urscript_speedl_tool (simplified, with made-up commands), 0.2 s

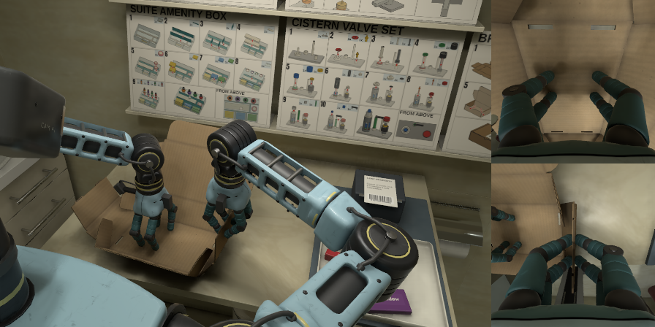R -26 586 658, -5 99 13, 94 9 -32, 0, tips 18 -5 131, 19 9 131, -19 8 130, -19 -6 130. L -195 672 721, 0 100 0, 34 0 94, 53, tips 19 34 131, 19 -34 131, -19 -34 131, -19 35 131. Base. Camera 690, 1 55 84, 100 -2 0

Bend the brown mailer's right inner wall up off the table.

right: speedl(in_tool([0.003, 0.035, 0.006, 0.23, -0.02, 0.03]), a=5)
right: rq_move(255)
right: set_thumb([0.000, -0.063, 0.024])
right: set_index([0.000, 0.064, 0.027])
right: set_middle([0.000, 0.065, 0.026])
right: set_ring([0.000, -0.056, 0.025])
left: speedl(in_tool([-0.002, 0.000, 0.000, 0.00, 0.00, 0.00]), a=5)
left: rq_move(128)
left: set_thumb([0.000, 0.000, 0.000])
left: set_index([0.000, 0.000, 0.000])
left: set_middle([0.000, 0.000, 0.000])
left: set_ring([0.000, 0.000, 0.000])
set_base([0.000, 0.000, 0.00])
